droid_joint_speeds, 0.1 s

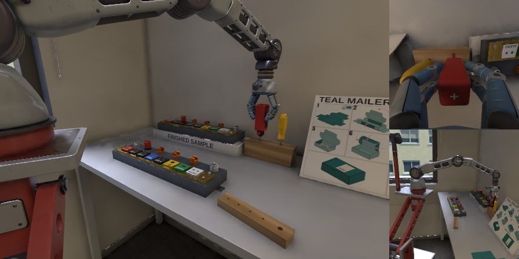R joints 79 67 47 0 66 -104, 367 -753 177, 1 0 -100, 91 41 1, 39, tips 18 -27 147, 18 27 147, -18 28 147, -18 -27 147. Torso joints 513. Camera -221 -188 324, 88 -39 -25, -41 -91 -1

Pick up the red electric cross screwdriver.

[0.00, 0.00, 0.01, 0.00, 0.00, 0.00, 0.84, 0.000, 0.161, -0.105, 0.000, -0.213, -0.174, 0.000, -0.207, -0.175, 0.000, 0.212, -0.170, 0.000]
